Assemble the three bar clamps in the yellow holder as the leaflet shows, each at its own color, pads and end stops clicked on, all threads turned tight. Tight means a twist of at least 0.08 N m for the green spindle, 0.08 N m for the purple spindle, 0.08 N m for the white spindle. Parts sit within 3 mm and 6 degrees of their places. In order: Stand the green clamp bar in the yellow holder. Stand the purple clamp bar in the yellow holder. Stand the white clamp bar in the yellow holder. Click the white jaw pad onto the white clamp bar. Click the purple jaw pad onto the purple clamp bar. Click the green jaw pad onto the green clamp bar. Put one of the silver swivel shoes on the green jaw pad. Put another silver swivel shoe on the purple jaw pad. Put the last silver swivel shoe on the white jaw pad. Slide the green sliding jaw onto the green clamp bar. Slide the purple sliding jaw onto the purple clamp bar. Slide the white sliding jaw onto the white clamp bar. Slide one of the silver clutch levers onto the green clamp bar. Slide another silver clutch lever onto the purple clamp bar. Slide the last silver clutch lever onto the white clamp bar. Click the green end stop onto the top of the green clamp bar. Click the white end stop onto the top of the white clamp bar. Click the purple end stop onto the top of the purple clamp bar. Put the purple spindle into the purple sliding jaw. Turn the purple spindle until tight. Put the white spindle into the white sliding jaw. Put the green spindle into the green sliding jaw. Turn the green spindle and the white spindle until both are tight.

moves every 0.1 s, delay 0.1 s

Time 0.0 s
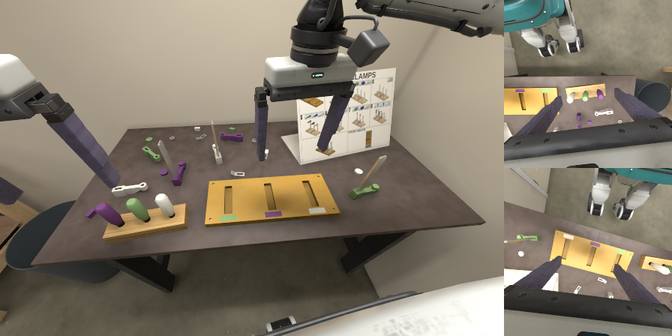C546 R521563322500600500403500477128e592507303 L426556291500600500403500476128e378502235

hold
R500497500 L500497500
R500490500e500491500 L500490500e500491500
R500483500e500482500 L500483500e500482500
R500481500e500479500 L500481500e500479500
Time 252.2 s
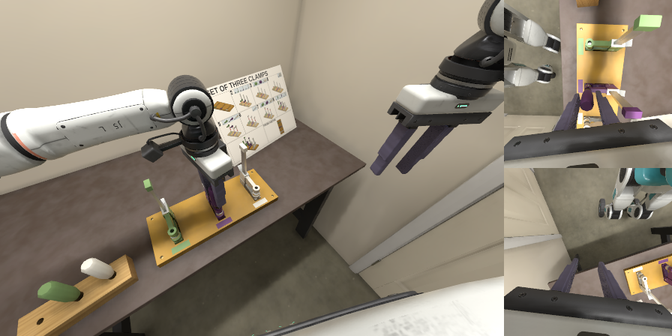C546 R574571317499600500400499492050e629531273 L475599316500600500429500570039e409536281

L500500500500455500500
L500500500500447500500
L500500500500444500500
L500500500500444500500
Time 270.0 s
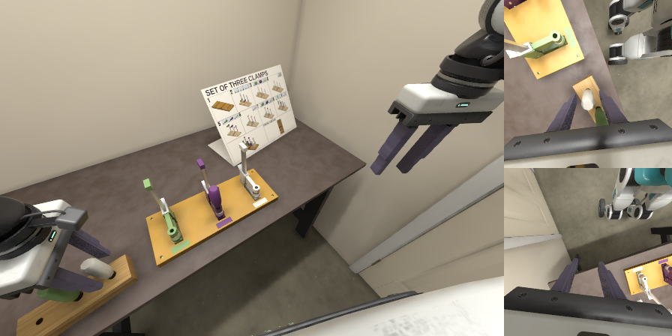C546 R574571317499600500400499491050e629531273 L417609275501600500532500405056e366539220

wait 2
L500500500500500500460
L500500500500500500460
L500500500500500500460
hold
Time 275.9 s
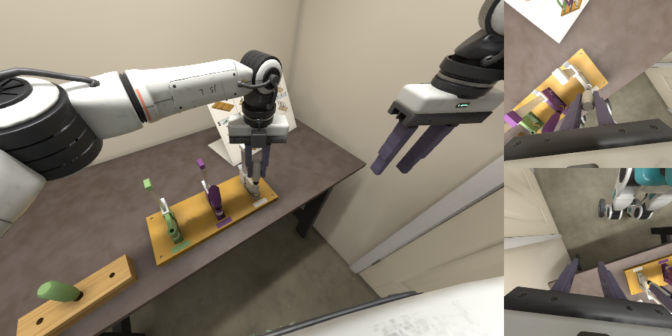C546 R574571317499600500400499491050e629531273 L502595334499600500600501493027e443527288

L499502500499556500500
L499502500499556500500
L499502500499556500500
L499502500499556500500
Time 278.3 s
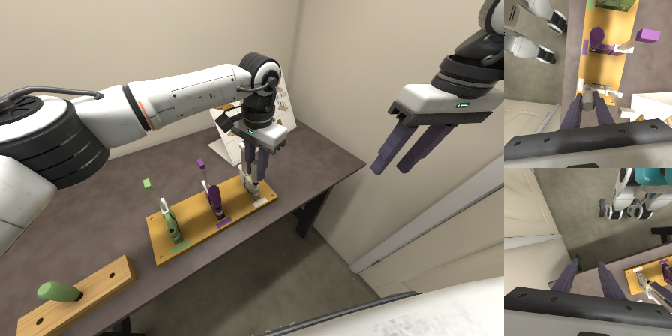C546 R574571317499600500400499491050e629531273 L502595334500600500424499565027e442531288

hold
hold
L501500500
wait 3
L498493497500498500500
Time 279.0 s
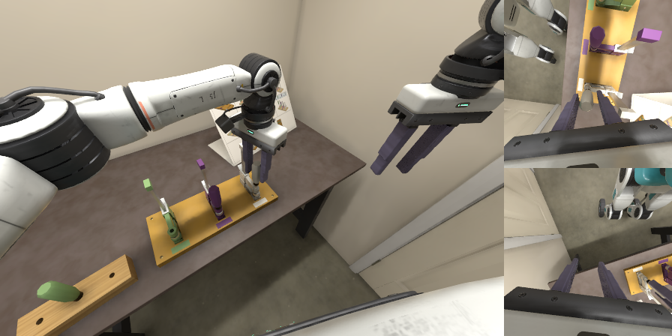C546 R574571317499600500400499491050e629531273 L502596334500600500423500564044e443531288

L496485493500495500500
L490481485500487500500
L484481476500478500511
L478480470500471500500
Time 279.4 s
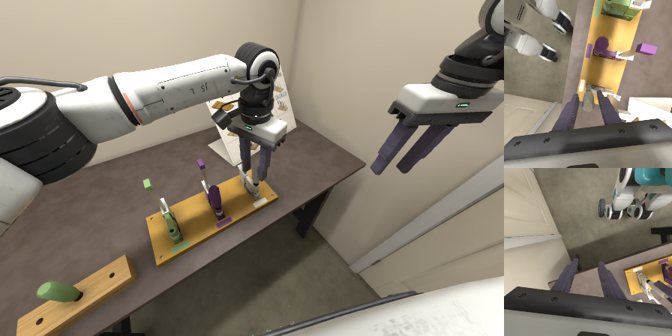C546 R574571317499600500400499491050e629531273 L500590331500600500417500556044e438529288

L475481466499467500500
L473483464499466500500
L472485465499466500500
L471488467499465500500
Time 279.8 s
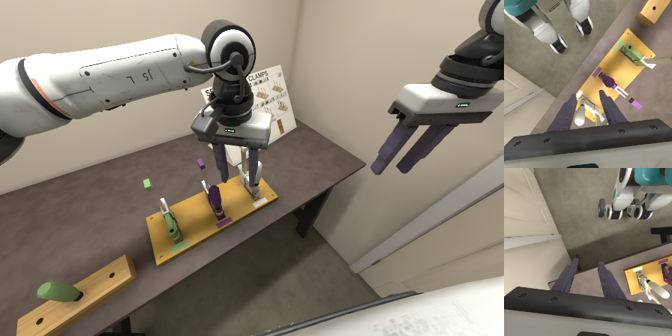C546 R574571317499600500400499491050e629531273 L491583318500600501402500518055e422523284

L470490468499465501500e467488484
L469491469498466500500e468489482
L469492470498466500500e468491480
L468494471499465500500
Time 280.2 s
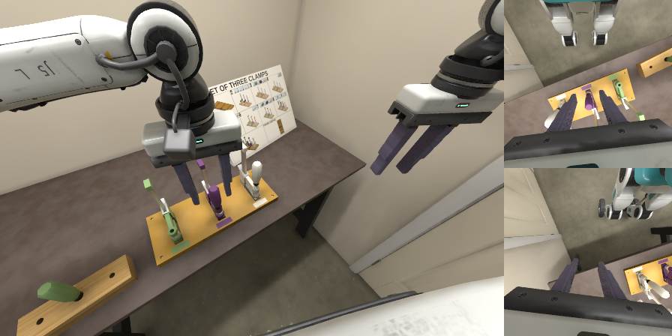C546 R574571317499600500400499491050e629531273 L476577302500600501408500460055e406519277

L467496472499465500500
L465497474499465500500
L465499475499465500500
L464501477499466501500
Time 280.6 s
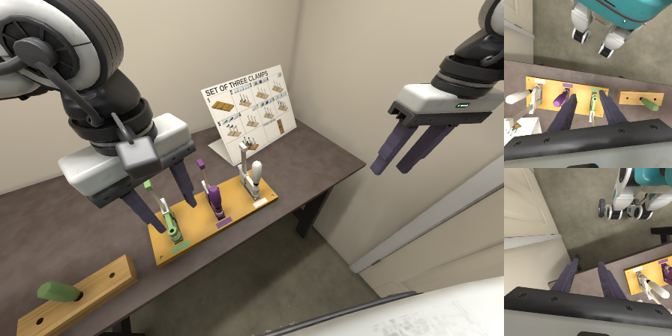C546 R574571317499600500400499491050e629531273 L462575289500600501442501419055e391517265

L463502478499466501500e471499464
L463504479499465500500e472501460
L463505480499466500500
L461507481499466500500
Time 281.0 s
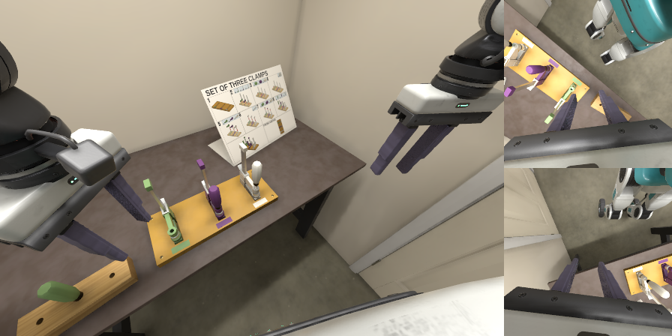C546 R574571317499600500400499491050e629531273 L446576279500600501491501400055e378517248

L460508482499466501500
L460510484499466501500
L460512485500466501500
L458515486500466501500
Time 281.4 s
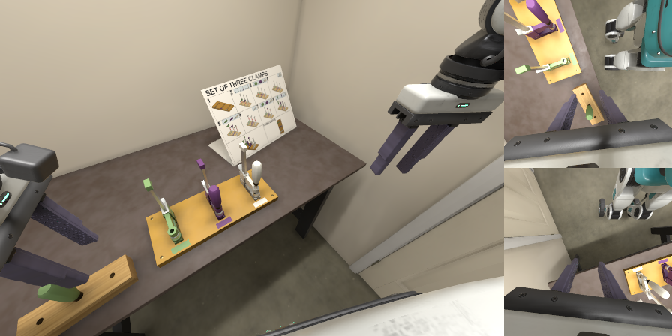C546 R574571317499600500400499491050e629531273 L431579272500600500537500407055e368524228

L458516488500467500500
L462517490500471500500
L468518492500475501500
L479517496500484501500
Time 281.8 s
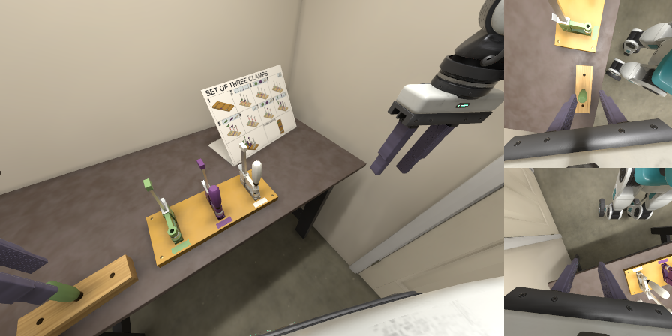C546 R574571317499600500400499491050e630531273 L411587265501600500581499442055e365533207

L489514498500492501500
L496508499
hold
hold
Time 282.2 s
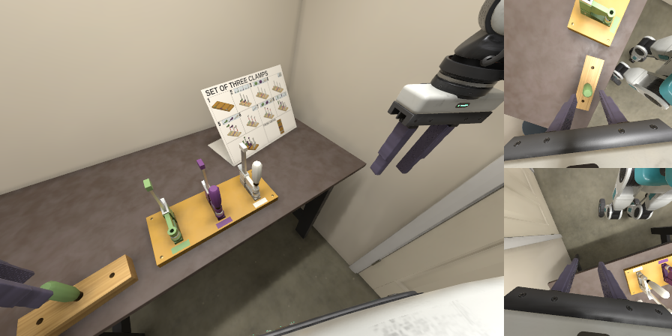C546 R574571317499600500400499492050e629531273 L404593264500600500590500456055e366536200

hold
hold
L500506501
L500513502
L500520501
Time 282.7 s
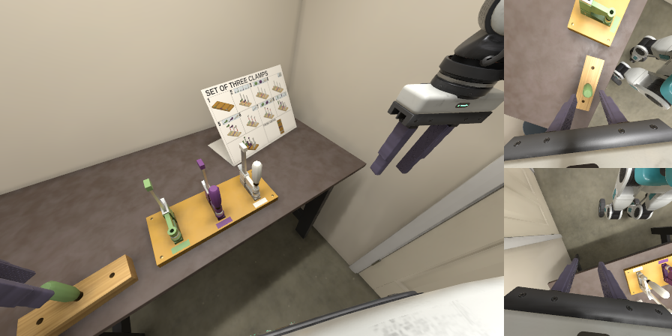C546 R574571317499600500400499491050e629531273 L404594264500600500590500456055e366536200

L500525501
L500525501
L500523501
L500517500
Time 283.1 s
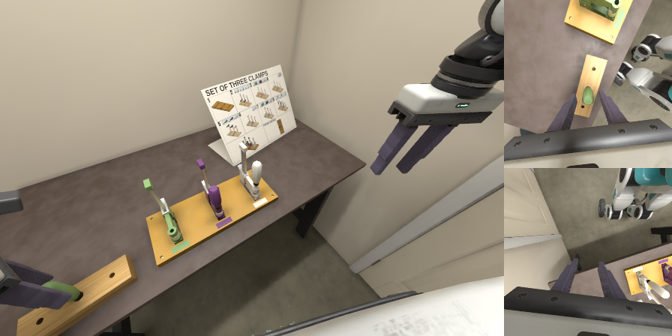C546 R574571317500600500400500491050e629531273 L404604265500600500590500456055e366537201

L500511500
L500505500
L500502500
hold
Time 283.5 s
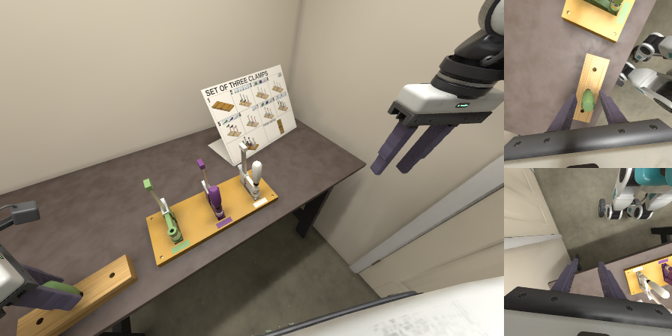C546 R574571317499600500400499491050e629531273 L404609265500600500590500456055e366538201

L500500500500500500460
L500500500500500500460
L500500500500500500460
L500500500500500500460
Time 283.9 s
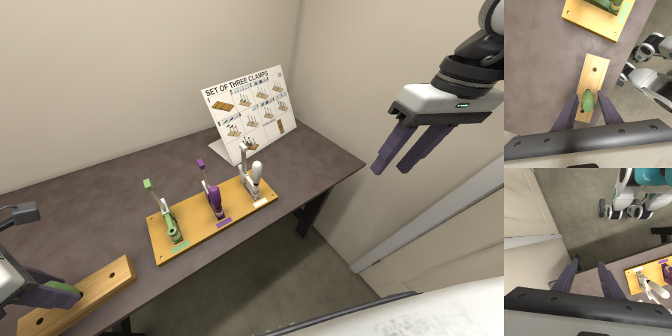C546 R574571317499600500400499491050e629531273 L404610265500600500590500456037e366538201

L500500500500500500472
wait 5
L500490500
L501480500
L503475502500497500500
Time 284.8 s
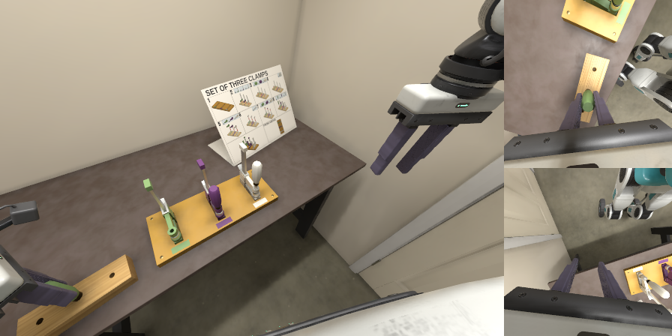C546 R574571317500600500400500491050e629531273 L404609264500600500590500456027e366537200

L507474506500493500500
L516476514500484500500e499489526
L525479520499475500500e499484540
L531484524499469500500e502481547
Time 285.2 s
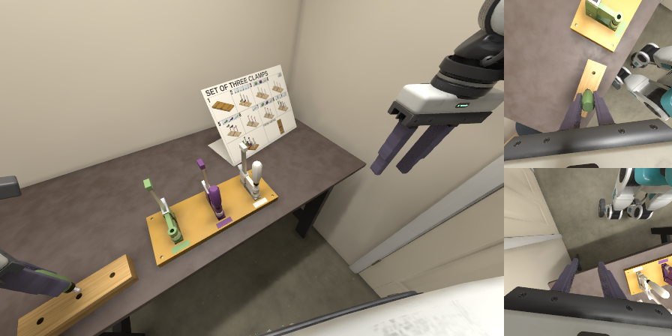C546 R574571317500600500400500491050e629530273 L407598267500600500593500463027e365535206

L534488525500466500500e506482548
L534491526500465500500
L534493526501465499500
L534493527501465499500
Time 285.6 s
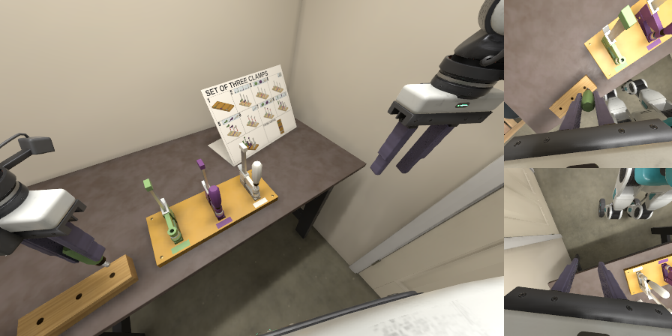C546 R574571317500600500400500491050e629531273 L421591277499600499599501511027e368527229

L534492527500465500500
L534493526500465500500
L533495525501466500500e522486533
L528497521501471499500
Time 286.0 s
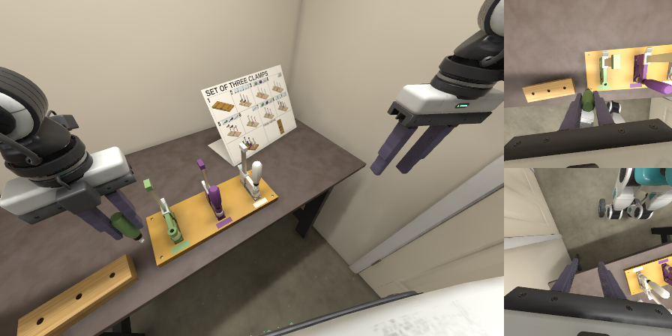C546 R574571317500600500400500491050e629531273 L436588289500600498580501560027e377521248

L521500516501478499500
L512505510501487500500
L506509505500494500500
L502507502
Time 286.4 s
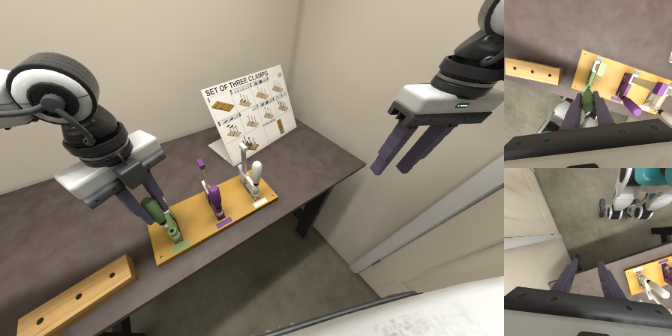C546 R574571317500600500400500491050e629531273 L447588298500600499550500586027e384518258

hold
L500500499501500500500
hold
L500499500500500500500
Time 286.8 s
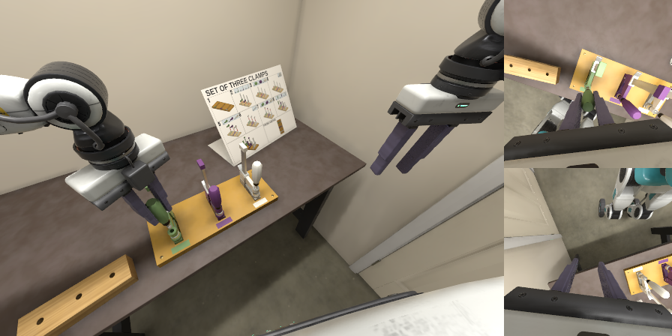C546 R574571317500600500400500491050e629531273 L448590299500600499547500588027e384519258

hold
hold
hold
L500503500
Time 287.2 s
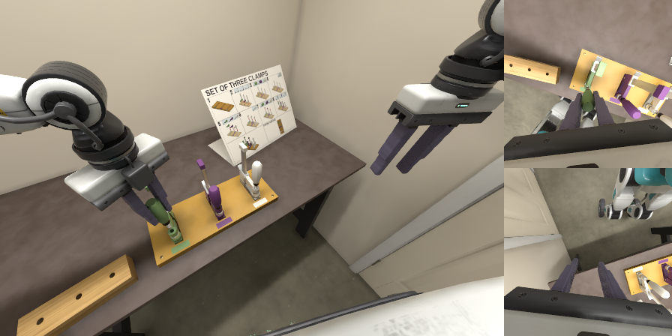C546 R574571317499600500400499491050e629531273 L448590299501600500547500588027e384519258

L500507500
L499508499
L500507499500500499500
L500506500
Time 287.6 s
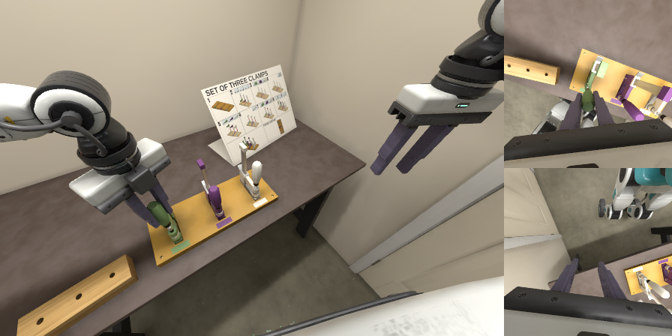C546 R574571317499600500400499491050e629531273 L447593298501600499547500588027e384520258

L500506500
hold
L500502500
hold
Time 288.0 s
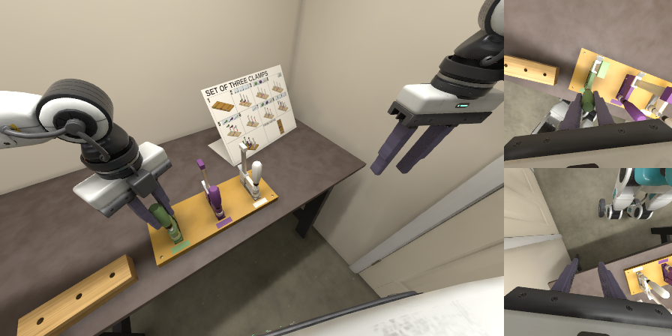C546 R574571317499600500400499491050e629531273 L447595299501600500547500588027e384521259

hold
L500502500500515500500
L500502500500532500500
L500502500499544500500
L500502500499551500500e500502501
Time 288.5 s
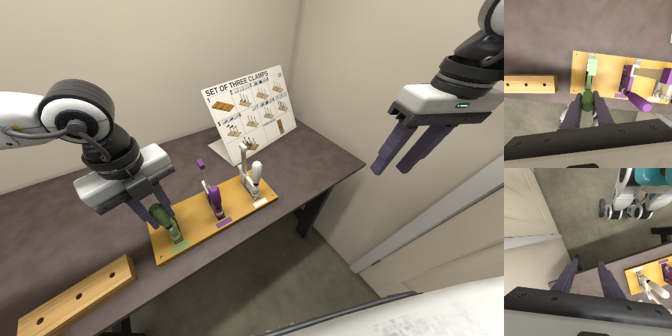C546 R574571317499600500400499491050e629531273 L448595299500600500573500569027e384522259

L500502500499554499500
L500502500499554499500
L500502500499554500500
L500502500500555500500
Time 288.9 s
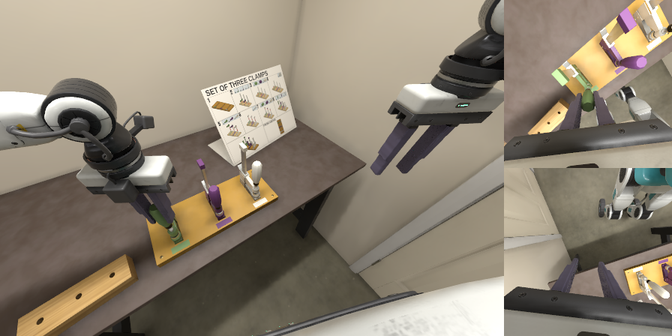C546 R574571317499600500400499492050e629531273 L448595299499600499600500494027e384523260

L500502500499555499500e500504501
L500502500499554499500
L501502500499554500500
L501502500499554500500
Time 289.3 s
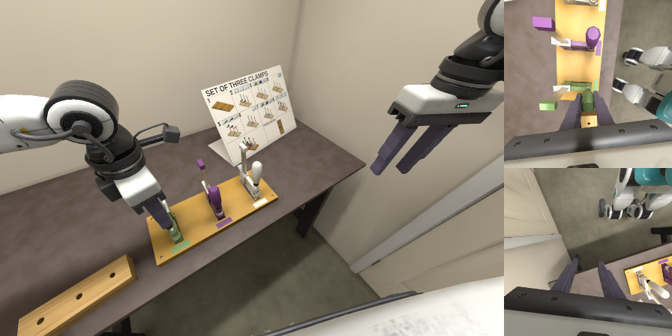C546 R574571317499600500400499491050e629531273 L448595299499600500571501429027e384525260

L500502500499554499500
L500502500499555499500e499503499
L500502499499555500500
L500502499499554500500
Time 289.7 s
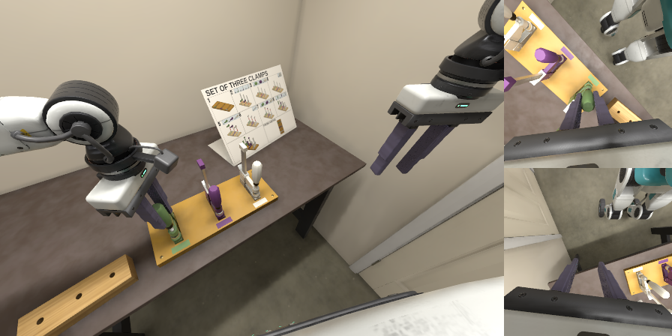C546 R574571317500600500400500491050e629530273 L448595299499600501485501401027e384527260

L500502499499554500500
L500502499499555500500e498504499
L500501499499555500500
L500501500499554500500
